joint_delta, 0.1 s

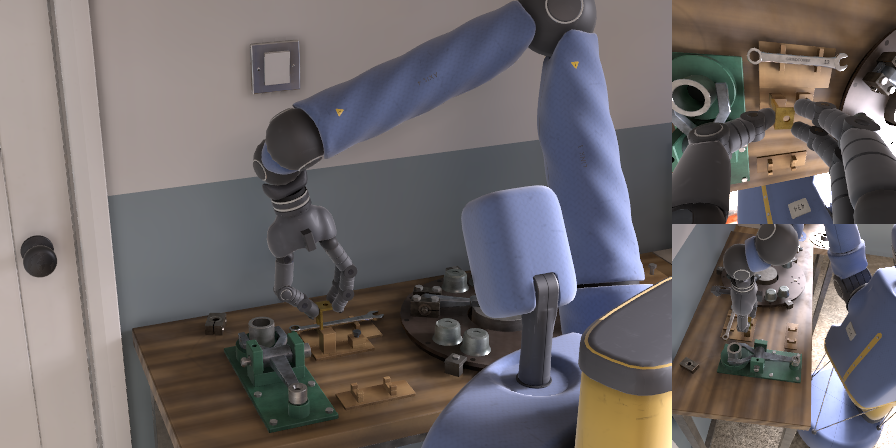R joints 157 16 -128 118 -70 56 -76, 547 -110 97, -10 -24 -97, -39 -88 26, 19, tips 0 -21 177, 15 21 178, -15 20 178. Torso joints 314. Camera -588 951 877, 67 -64 -38, -70 -72 -1

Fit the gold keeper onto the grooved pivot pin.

R501498501499499502500485t500508497i500495499m500494498
